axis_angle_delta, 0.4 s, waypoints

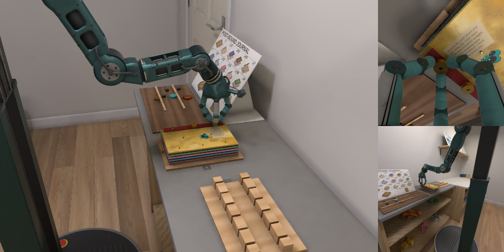R 551 23 77, 0 0 -100, -97 -24 -1, 22, tips 0 -19 152, 16 9 152, -17 10 153. Base. Camera 211 -948 630, 21 84 -49, 97 -25 0

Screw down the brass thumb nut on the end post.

position: 0.0 0.0 0.0; rotation: -0.03 0.13 -0.99 2.8; gripper: 3.3; thumb: 0.0 -0.5 0.0; index: 0.5 0.3 0.0; middle: -0.5 0.3 -0.1
base: 0.0 0.0 0.0
